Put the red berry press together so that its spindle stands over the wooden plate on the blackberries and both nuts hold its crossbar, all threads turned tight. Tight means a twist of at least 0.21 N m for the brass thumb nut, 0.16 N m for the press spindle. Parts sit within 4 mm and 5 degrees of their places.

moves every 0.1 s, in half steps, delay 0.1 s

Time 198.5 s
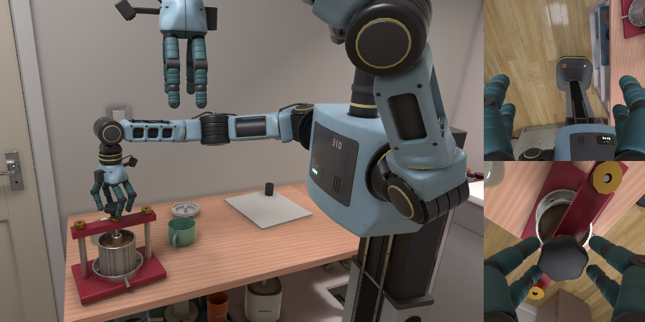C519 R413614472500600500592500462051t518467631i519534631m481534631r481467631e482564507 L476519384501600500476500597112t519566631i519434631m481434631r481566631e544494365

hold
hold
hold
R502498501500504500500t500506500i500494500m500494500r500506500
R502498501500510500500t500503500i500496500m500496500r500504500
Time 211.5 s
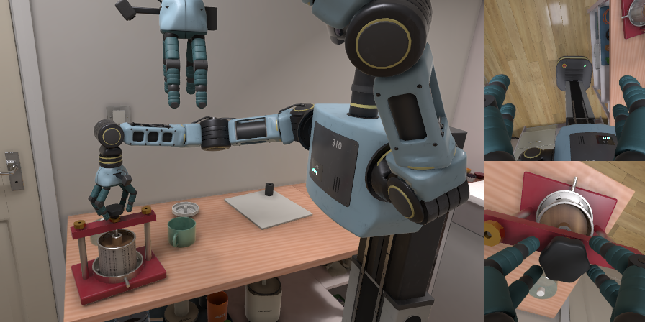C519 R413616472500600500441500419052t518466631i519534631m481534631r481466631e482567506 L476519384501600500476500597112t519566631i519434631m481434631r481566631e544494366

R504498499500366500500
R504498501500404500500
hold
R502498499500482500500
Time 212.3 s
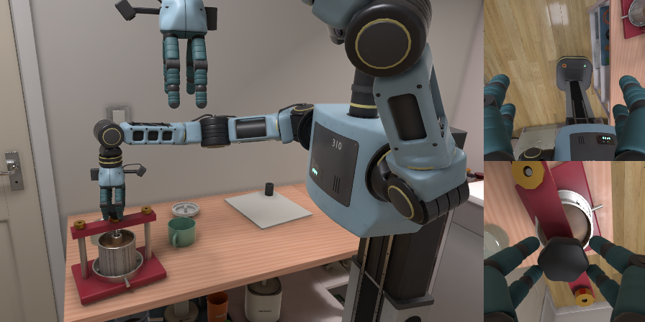C519 R413616472500600500521500402052t518466631i519534631m481534631r481466631e482566507 L476520384501600500476500597112t519566631i519434631m481434631r481566631e544494366

R504498499500510500500t500506499i500491498m500490498r500509499
R504500499500524500500t500503500i500496500m500496500r500503500
R504500499500540500500t500502500i500497500m500497500r500502500
R504498499500572500500t500512497i500485496m500484496r500516496
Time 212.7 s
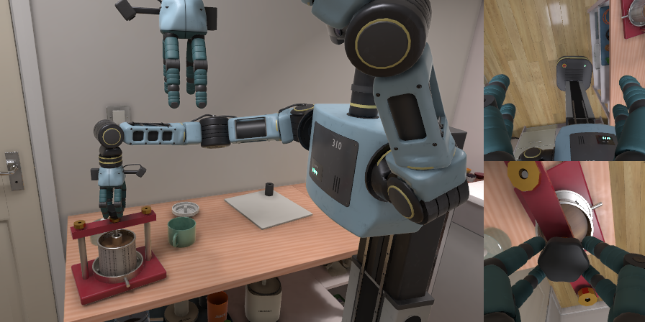C519 R413616472500600500513500401039t518472631i519527631m481527631r481472631e482566507 L476520385501600500476500597112t519566631i519434631m481434631r481566631e544494366

R504498499499604502500t500521493i500471489m500470488r500530489
R504498499499626502500t500523491i500469486m500467485r500534485
R504498499500634500500t500522491i500468485m500465483r500535484e500502492
R504498499500636500500t500521492i500469486m500467484r500533485
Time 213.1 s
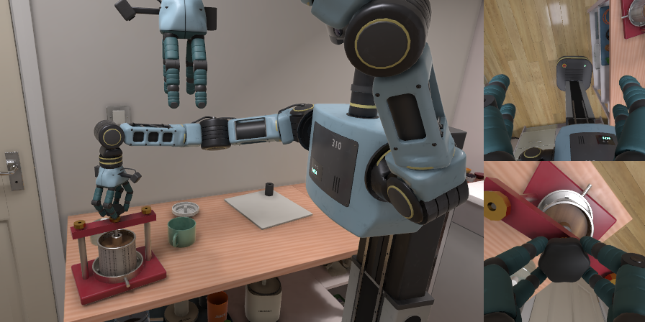C519 R413616472499600500456500410031t519476630i519523630m481525631r481475630e482567507 L476520385501600500476500597112t519566631i519434631m481434631r481566631e544494366

R504496499500638500500t500520493i500470486m500468485r500532486
R504496499500638500500t500519493i500471487m500469486r500531487
R504496499498638499500
R506496500498638499500
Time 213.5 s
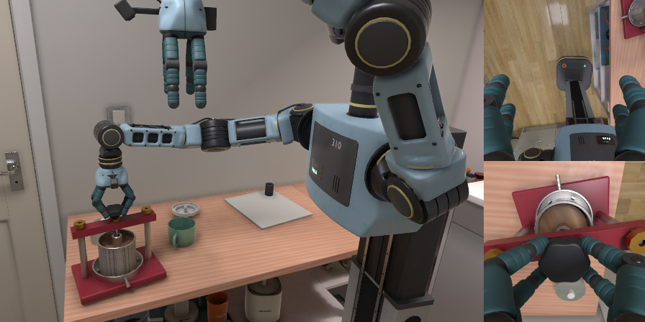C519 R413617472500600500405500468030t519477630i519523630m481525631r481475630e482568506 L476520384501600500476500597112t519566631i519434631m481434631r481566631e544494365

R506496500500638500500e502502494
R506496500500638500500
R506496500500638500500t499518494i500471488m500470487r500530488
R506496500500638500500
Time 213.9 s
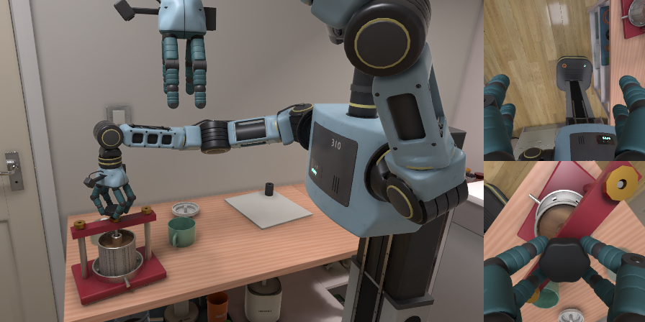C519 R413617472500600500411500546030t520477630i519523630m481525631r481475630e483569505 L476520384501600500476500597112t519566631i519434631m481434631r481566631e545494365

R506496500500638500500
R506496500499638502500
R507496498499634502500
R507496498499620502500t499518494i501472488
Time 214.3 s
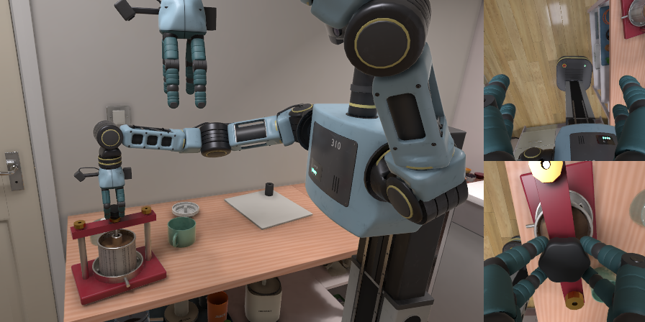C519 R413617472500600500471499596031t519477630i519523630m481525631r481475630e483571504 L476520385501600500476500597112t519566631i519434631m481434631r481566631e545494365

R507496498498600499500i501472488r501529488e500498494
R507496498498576499500i501472488r501529488
R507496498500554500500i501472488r501529488
R507496498500532500500
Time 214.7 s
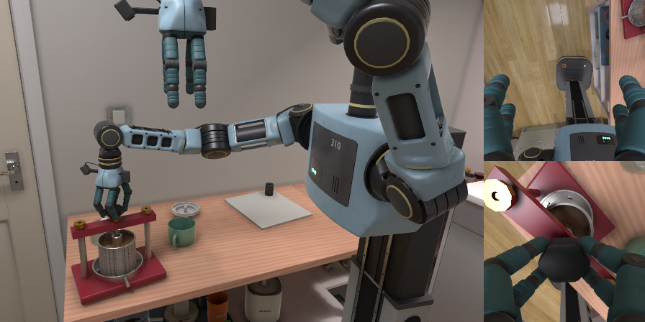C519 R413617472500600500526500597031t519476630i519523630m481525631r481475630e483572504 L476520385501600500476500597112t519566631i519434631m481434631r481566631e545494365

hold
hold
Ri501474489m501469487r501529488
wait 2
Rt500509498i500486496m500484495r500515496
Rt500499500i500499500m500501500r500499500
Rt500498500i500502500m500502500r500498500
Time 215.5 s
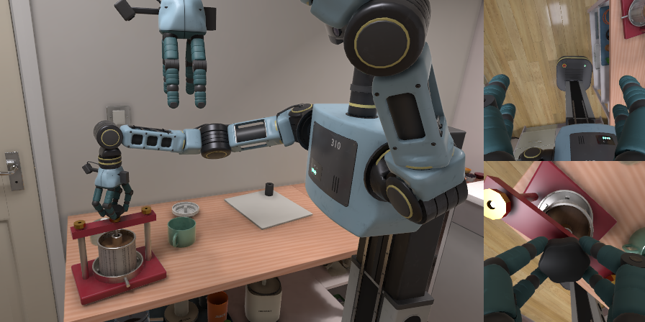C519 R413617472500600500533500594030t519476630i519523630m481525631r481475630e483572504 L476520385501600500476500597112t519566631i519434631m481434631r481566631e545494365

R509496496t500496500i500504500m500504500r500496500
Rt500490500i500512500m500510500r500490500
Rt500475500i500526500m500521500r500476500
Rt500477500i500526499m500518500r500481500
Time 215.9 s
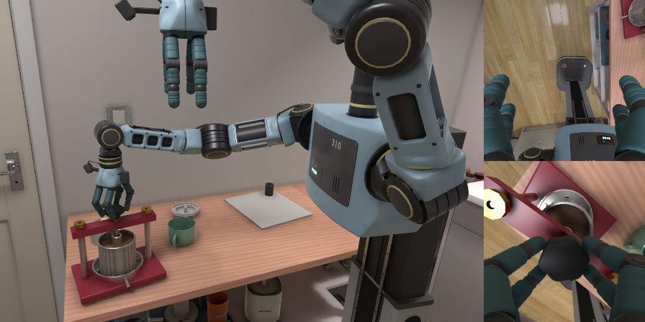C519 R413616472500600500535500594041t519471630i519528631m481530631r481470631e483572504 L476519385501600500476500597112t519566631i519434631m481434631r481566631e545494365

Rt500487500i500515500r500488500
Ri500504500
Rt500501500
hold
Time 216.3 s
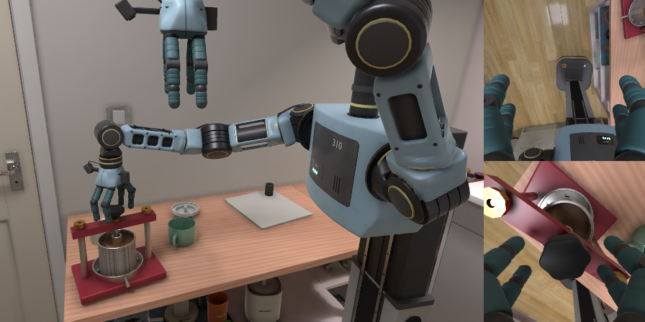C519 R413617472500600500535500594083t519451631i519549631m481547631r481453631e483572503 L476520384501600500476500597112t519566631i519434631m481434631r481566631e544494365

hold
R504490501
R502480501
R512460501499490502500
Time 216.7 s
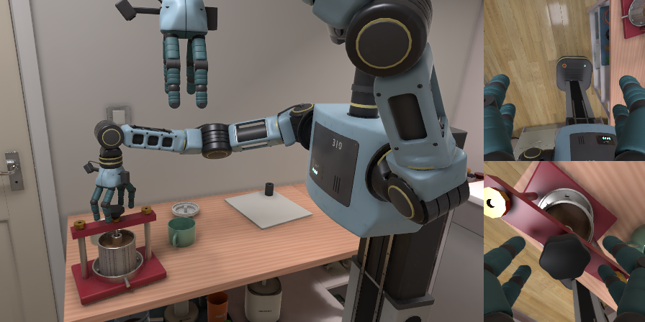C519 R414616472500600500535500594081t519451631i519548631m481548631r481452631e483572504 L476519384500600500476500597112t519566631i519434631m481434631r481566631e544494365

R528440504500474500500
R556420509500450500500
R587412516502428501500e516482583
R607414520502416501500e523468602
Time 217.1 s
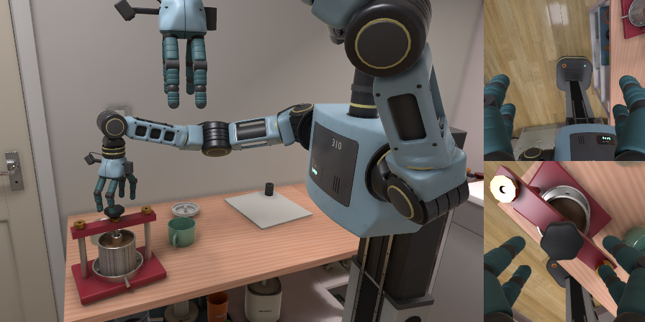C519 R417608472499600500524500597081t519451631i519548631m481548631r481452631e483571508 L476520384501600500476500597112t519566631i519434631m481434631r481566631e544494365

R611426521501420498500e526454601
R595442516501434496500e522456575
R568458511499454496500e516464548
R542474506501472496500e509478526
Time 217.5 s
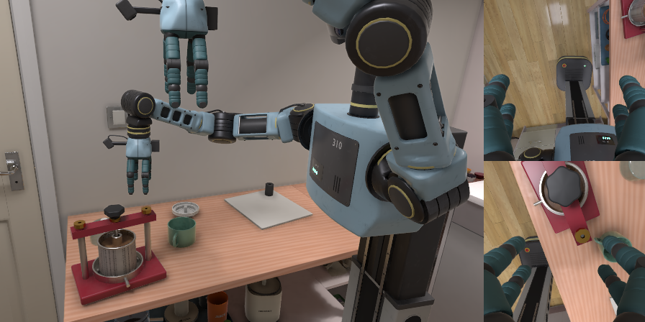C519 R433595475498600500479499598081t519451631i519548631m481548631r481452631e488565524 L476519385501600500476500597112t519566631i519434631m481434631r481566631e544494365

hold
hold
R504498499499498498500
hold
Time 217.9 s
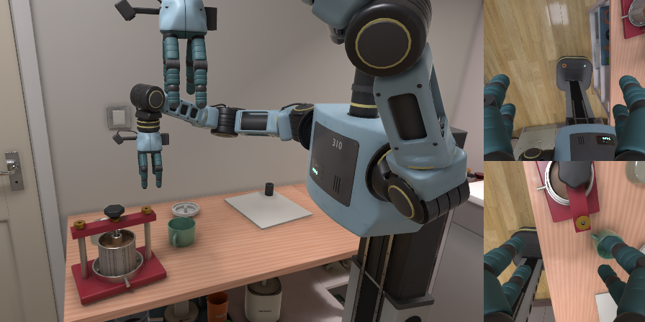C519 R438592476499600500468499595081t519451631i519548631m481548631r481452631e489562528 L476520384501600500476500597112t519566631i519434631m481434631r481566631e544494365

hold
hold
hold
hold
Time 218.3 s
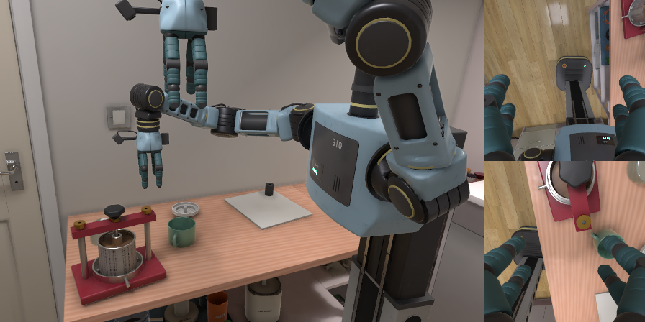C519 R438592476500600500467500594081t519451631i519548631m481548631r481452631e489562528 L476519385501600500476500597112t519566631i519434631m481434631r481566631e544494365

hold
hold
hold
hold
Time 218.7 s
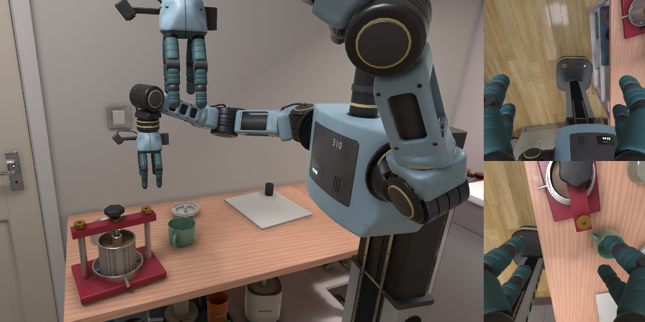C519 R438592476500600500467500594081t519451631i519548631m481548631r481452631e489562528 L476520384501600500476500597112t519566631i519434631m481434631r481566631e544494365

hold
hold
hold
hold
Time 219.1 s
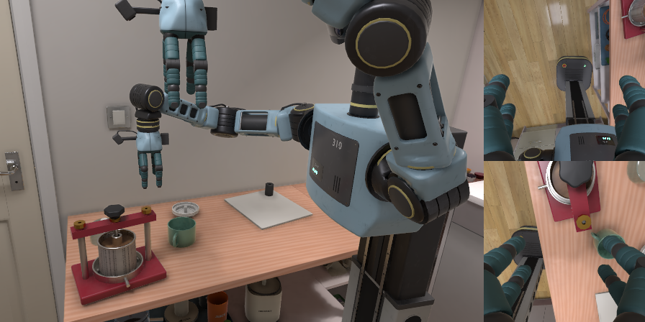C519 R438592476500600500467500594081t519451631i519548631m481548631r481452631e489562528 L476520385501600500476500597112t519566631i519434631m481434631r481566631e544494365

done
